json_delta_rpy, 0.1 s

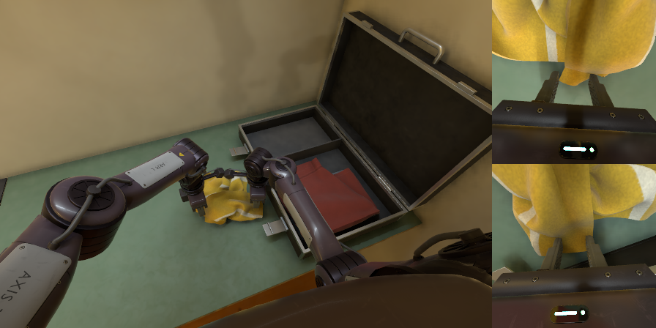R 506 -202 24, 0 0 -100, 94 -33 0, 37. L 547 -13 24, 0 0 -100, -100 -1 0, 47. Base. Head -20 52. Camera 127 -27 761, 57 -21 -79, -34 -94 0

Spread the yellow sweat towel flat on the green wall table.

{"right": {"position": {"x": -0.7, "y": -0.2, "z": 0.0}, "grip": 0.42}, "left": {"position": {"x": -0.3, "y": 0.3, "z": -0.2}}}
